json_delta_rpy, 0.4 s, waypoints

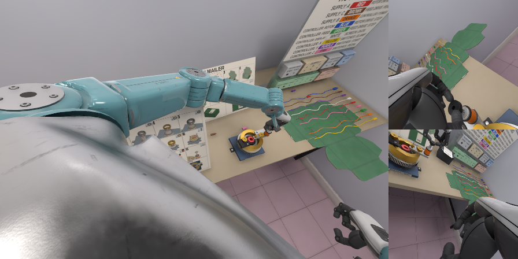R 340 -329 162, 0 0 -100, 98 20 0, 16, tips 16 25 107, 17 69 107, 6 43 74. L 575 -36 151, 0 1 -100, -81 59 0, 10, tips 17 -29 106, 18 -65 107, 7 -44 69. Base. Head 39 58. Camera 86 43 674, 41 33 -85, 63 -78 0

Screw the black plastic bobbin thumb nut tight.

{"right": {"position": {"x": 0.0, "y": 0.1, "z": 0.1}, "grip": 0.16, "index": {"index_x": 0.7, "index_y": -0.5, "index_z": 0.0}, "middle": {"middle_x": 0.0, "middle_y": -0.1, "middle_z": -0.3}}, "left": {"position": {"x": -0.6, "y": 0.7, "z": -0.5}, "rotation": {"roll": -0.4, "pitch": 0.0, "yaw": 44.0}, "grip": 0.15, "thumb": {"thumb_x": 0.0, "thumb_y": 1.1, "thumb_z": 0.0}, "index": {"index_x": 0.0, "index_y": -3.2, "index_z": 0.1}, "middle": {"middle_x": 0.0, "middle_y": -0.1, "middle_z": 3.3}}, "base": {"forward": 0.0, "left": 0.1, "turn_left": 0.0}}
